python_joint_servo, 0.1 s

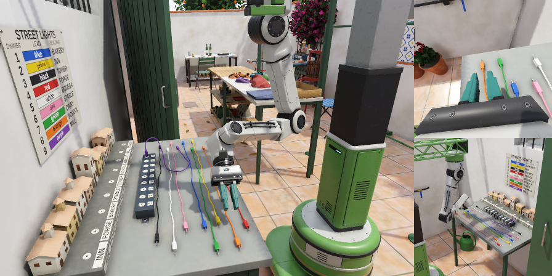R joints -8 -24 -24 125 37 -75 114, 532 303 74, 2 80 -59, 100 2 5, 21. Torso joints 591. Base. Camera 681 929 562, -12 -92 -38, -99 15 -3
arm.servo_j([-0.145, -0.414, -0.411, 2.174, 0.648, -1.314, 1.997])
arm.gripper.move(0.021)
torso.move(0.591)
base.move(0.000, 0.000, 0.000)

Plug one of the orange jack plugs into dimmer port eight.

arm.servo_j([-0.137, -0.380, -0.447, 2.075, 0.678, -1.253, 2.010])
